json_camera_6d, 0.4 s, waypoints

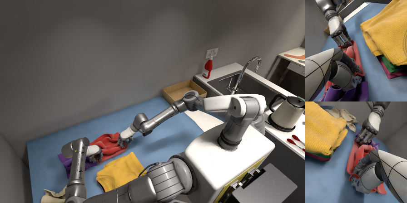R -183 304 1253, -9 76 64, -93 17 -33, 5, tips 18 46 129, 24 66 134, 7 70 133, -11 69 131. L -353 373 1150, -5 75 66, -74 41 -53, 0, tips 18 -44 133, 26 -60 135, 6 -58 134, -12 -55 132. Base. Camera 1081, 5 -75 -66
{"right": {"position": [-0.183, 0.304, 1.253], "rotation": [0.367, 0.626, -0.688, -0.926, 0.175, -0.335], "gripper": 0.005, "thumb": [0.018, 0.046, 0.129], "index": [0.024, 0.066, 0.134], "middle": [0.007, 0.070, 0.133], "ring": [-0.011, 0.069, 0.131]}, "left": {"position": [-0.353, 0.373, 1.150], "rotation": [0.666, 0.519, -0.536, -0.744, 0.412, -0.525], "gripper": 0.000, "thumb": [0.018, -0.044, 0.133], "index": [0.026, -0.060, 0.135], "middle": [0.006, -0.058, 0.134], "ring": [-0.012, -0.055, 0.132]}, "base": [0.000, 0.000, 0.000]}

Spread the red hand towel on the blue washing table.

{"right": {"position": [-0.177, 0.306, 1.258], "rotation": [0.365, 0.625, -0.690, -0.927, 0.178, -0.330], "gripper": 0.000, "thumb": [0.018, 0.057, 0.126], "index": [0.023, 0.057, 0.131], "middle": [0.006, 0.064, 0.132], "ring": [-0.011, 0.065, 0.131]}, "left": {"position": [-0.353, 0.373, 1.150], "rotation": [0.666, 0.519, -0.537, -0.744, 0.412, -0.526], "gripper": 0.000, "thumb": [0.019, -0.063, 0.124], "index": [0.023, -0.048, 0.130], "middle": [0.006, -0.053, 0.132], "ring": [-0.012, -0.056, 0.132]}, "base": [0.000, 0.000, 0.000]}
